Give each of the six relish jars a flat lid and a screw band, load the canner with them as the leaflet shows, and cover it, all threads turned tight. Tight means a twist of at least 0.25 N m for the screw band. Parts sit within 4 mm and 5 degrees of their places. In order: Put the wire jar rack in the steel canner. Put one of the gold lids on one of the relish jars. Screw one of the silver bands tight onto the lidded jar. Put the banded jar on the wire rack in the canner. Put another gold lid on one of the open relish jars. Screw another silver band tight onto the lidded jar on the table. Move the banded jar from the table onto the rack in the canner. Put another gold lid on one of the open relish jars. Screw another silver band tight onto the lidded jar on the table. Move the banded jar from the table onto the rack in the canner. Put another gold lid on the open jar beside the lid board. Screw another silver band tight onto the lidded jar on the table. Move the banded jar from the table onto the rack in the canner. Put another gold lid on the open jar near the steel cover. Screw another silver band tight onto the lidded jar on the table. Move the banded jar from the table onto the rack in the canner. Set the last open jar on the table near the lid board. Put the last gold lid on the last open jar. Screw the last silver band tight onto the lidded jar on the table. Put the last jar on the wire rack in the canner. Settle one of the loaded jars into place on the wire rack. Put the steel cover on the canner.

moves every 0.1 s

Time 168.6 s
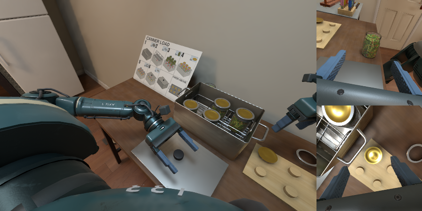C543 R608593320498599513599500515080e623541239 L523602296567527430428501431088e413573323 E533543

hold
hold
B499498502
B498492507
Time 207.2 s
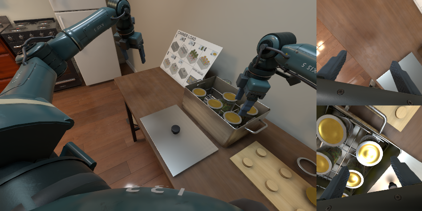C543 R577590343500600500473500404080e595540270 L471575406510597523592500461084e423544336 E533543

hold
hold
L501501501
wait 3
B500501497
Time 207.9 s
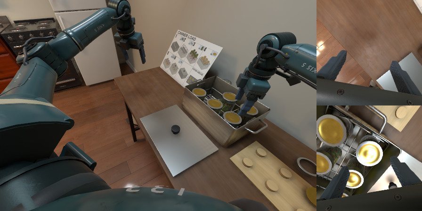C543 R577590343500600500473500404080e595540270 L472575406510597523592500461084e424544336 E533543

B501503488
B502506475
B503509461
B504512450
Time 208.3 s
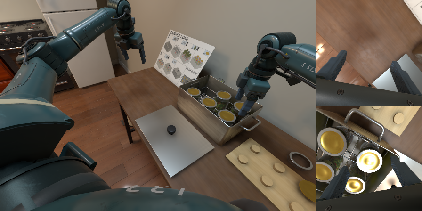C543 R577590343500600500473500404080e595540270 L472575406510597523592500461084e424544336 E533543

B505515440
B506516433
L500500500 B507517427
B507518424
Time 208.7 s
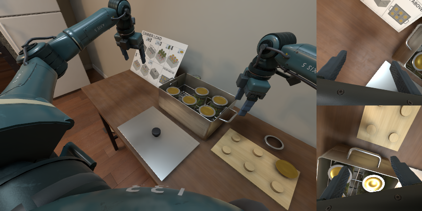C543 R577590343500600500473500404080e595540269 L472575406510597523592500461084e424544336 E533543

B507519424
B506518426
B506516431
B505514438
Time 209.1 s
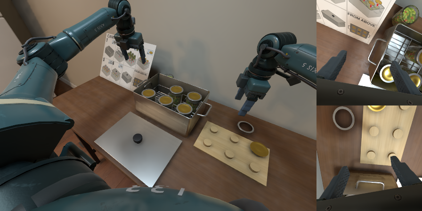C543 R577590343500600500473500404080e595540269 L472575406510597523592500461084e424544336 E533543

B505513447
B503510457
B502507470
B501504483
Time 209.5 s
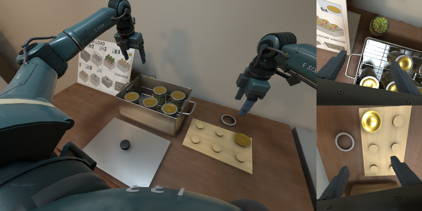C543 R577590343500600500473500404080e595540269 L472575406510597523592500461084e424544336 E533543

hold
hold
hold
hold
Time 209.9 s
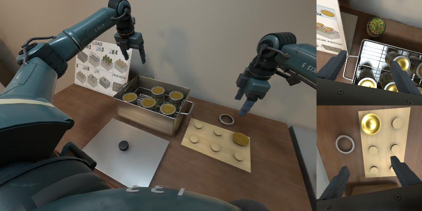C543 R577590343500600500473500404080e595540270 L472575406510597523592500461084e424544336 E533543

hold
hold
L501494502500499500500
L504485504500498500500
L509472509500496500500
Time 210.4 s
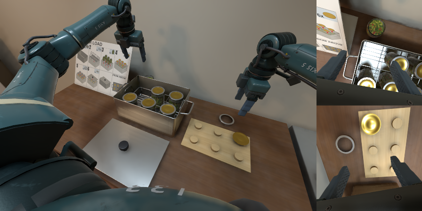C543 R577590343500600500473500404080e595540270 L472572407510597523592499462084e425543337 E533543

L513465515500492500500
L520473523500488500500
L527487531500484501500
L526508530500485501500
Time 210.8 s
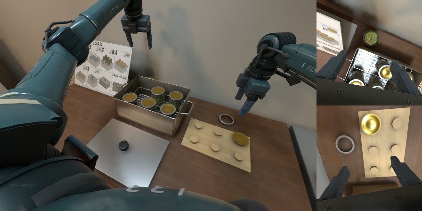C543 R577590343500600500473500404080e595540270 L480562417506597524598499478084e444535342 E533543

L520533523501488501500
L512552516501492500500
L507560511501495500500
L505559507501496500500
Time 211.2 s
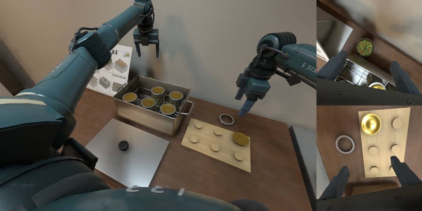C543 R577590343500600500473500404080e595540269 L487580424502597525600500491084e455541343 E533543

L505554505501497500500
L504542504
L502528503500499500500
L501515502
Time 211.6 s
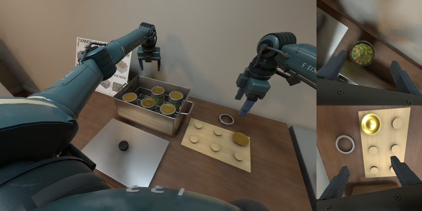C543 R577590343500600500473500404080e595540269 L488598426501597525600500494084e457549343 E533543

L501506501
hold
hold
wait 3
L499499500
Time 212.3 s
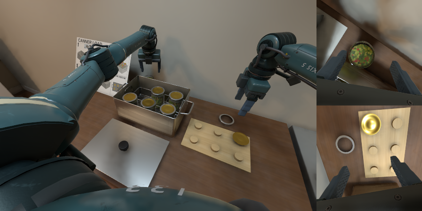C543 R577590343500600500473500404080e595540270 L488600426501597525600500494084e458550343 E533543

hold
hold
hold
L498505500
L495510500
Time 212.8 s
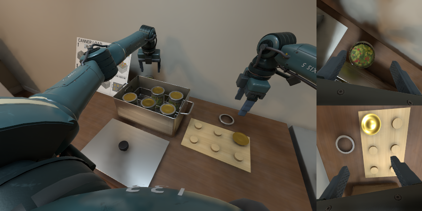C543 R577590343500600500473500404080e595540270 L488600426501597525600500494084e457550343 E533543

L492518500
L492524500
L494524500
L497520500
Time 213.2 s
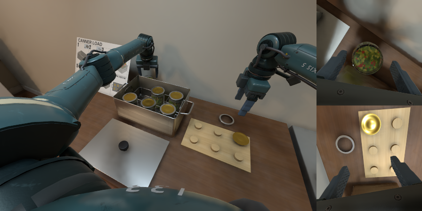C543 R577590343500600500473500404080e595540270 L485609426501597525600500494084e455554343 E533543

L499513500
L500508500
hold
hold
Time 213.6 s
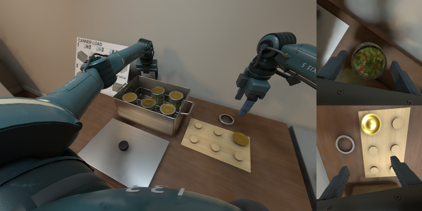C543 R577590343500600500473500404080e595540270 L484613426501597525600500494084e456556343 E533543

L501500500500500500464
hold
hold
hold
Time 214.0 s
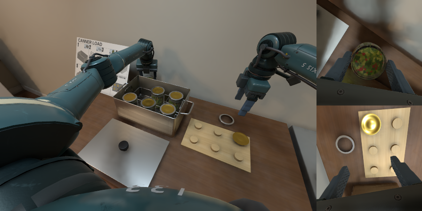C543 R577590343500600500473500404080e595540270 L484613426501597525600500494063e456556343 E533543

hold
hold
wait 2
L500494500
L500486500
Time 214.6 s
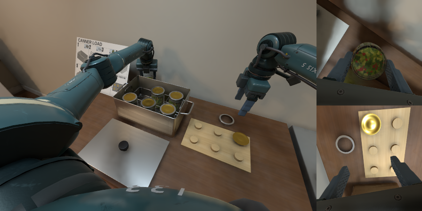C543 R577590343500600500473500404080e595540269 L485612426501597525600500494062e456556342 E533543

L500472500
L500459500
L500451500
L500449500
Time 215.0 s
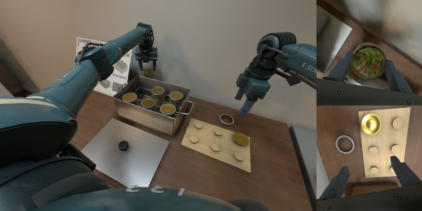C543 R577590343500600500473500404080e595540269 L485595426501597525600500494062e454549343 E533543

L500449498
L501449496
L503450491
L507455484
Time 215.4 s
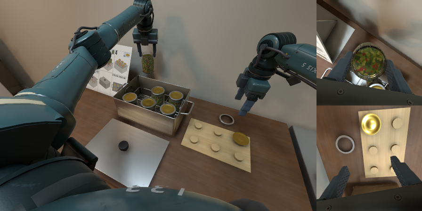C543 R577590343500600500473500404080e595540269 L486574423501597525600500494062e455539343 E533543

L512469472
L516484461
L518495454
L519499452
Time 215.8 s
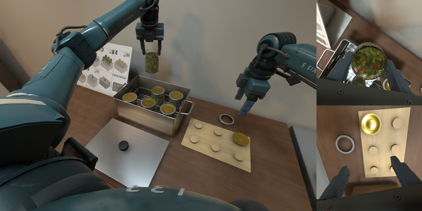C543 R577590343500600500473500404080e595540269 L493568407501597526600501494062e444540342 E533543

L519500452
L519500453
L519500453
L520500452
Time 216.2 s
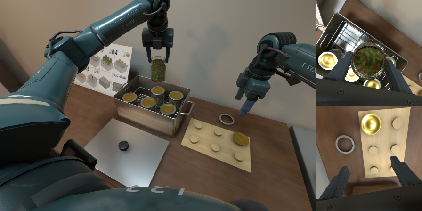C543 R577590343500600500473500404080e595540269 L501568387501597526600501494062e439542341 E533543

L519500452500500499500e497496499
L520499453500501499500e498488499
L519499453e503486500
L520499452e505484500
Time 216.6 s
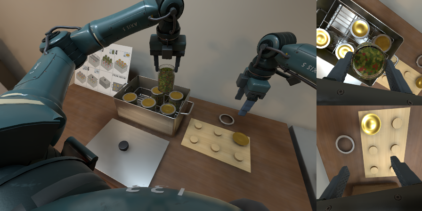C543 R577590343500600500473500404080e595540269 L509568367502596526600500493062e438539341 E533543

L520500452e510486501
L520500453e513484501
L519500453e517484501
L519499453e520481500
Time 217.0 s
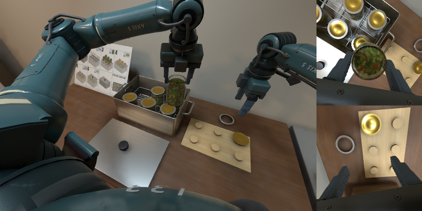C543 R577590343500600500473500404080e595540269 L517568347502597526600500493062e443532341 E533543

L520499452e524482500
L519499452e528486500
L519499453e529480497
L519499453e532479495
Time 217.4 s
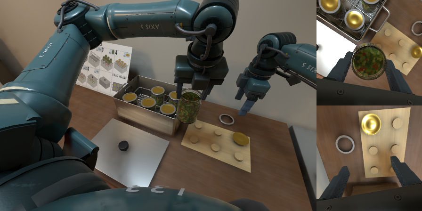C543 R577590343500600500473500404080e595540269 L526568327502597526600500494062e455525341 E533543

L519500453500501500500e536484494
L519503454e538490494
L518509456e540495492
L517517458e540500491
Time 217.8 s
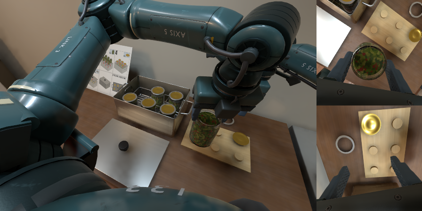C543 R577590343500600500473500404080e595540270 L534571308502596526600500493062e471520338 E533543

L514528464e536506492
L511536472
L507543481
L504546489
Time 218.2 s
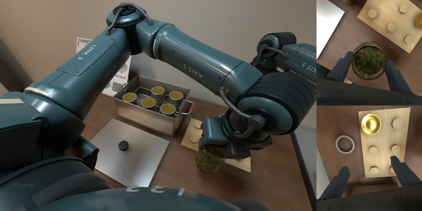C543 R577590343500600500473500404080e595540270 L539588297502596526600500493062e485525336 E533543

L502544494
L502539496
L501528497
L500517498
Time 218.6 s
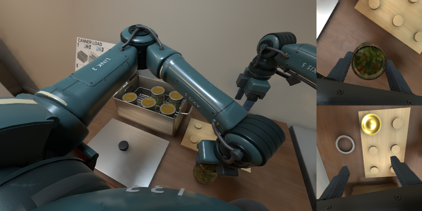C543 R577590343500600500473500404080e595540270 L539603295502597526600500493062e489534336 E533543

L500507500
hold
hold
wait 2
L500501499
